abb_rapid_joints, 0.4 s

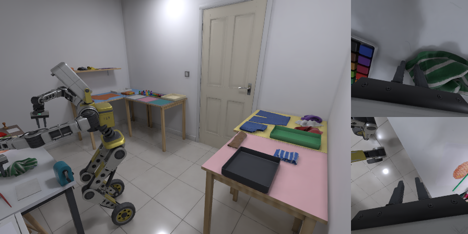R joints 126 59 -115 121 -75 84 -34, 379 -232 912, 8 0 -100, 100 4 8, 30. L joints 81 9 -87 41 84 -84 -27, 594 113 753, -1 0 -100, -86 -51 1, 23. Torso joints 284. Base. Camera 112 1410 1429, -48 -81 -34, -85 52 -2
T_ROB_R: MoveAbsJ [126.0,58.5,-115.0,121.1,-75.2,83.7,-33.8], vmax, fine, tool0;
T_ROB_R: g_MoveTo 29.8;
T_ROB_L: MoveAbsJ [81.1,9.2,-87.4,41.4,83.7,-84.5,-26.9], vmax, fine, tool0;
T_ROB_L: g_MoveTo 23.2;
Set_torso [284.4];
Set_base [0.0,0.0,0.0];

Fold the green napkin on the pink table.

T_ROB_R: MoveAbsJ [126.0,58.4,-115.0,121.0,-75.2,83.7,-33.8], vmax, fine, tool0;
T_ROB_L: MoveAbsJ [80.9,9.1,-87.5,41.3,83.6,-84.3,-26.9], vmax, fine, tool0;
T_ROB_L: g_MoveTo 19.2;
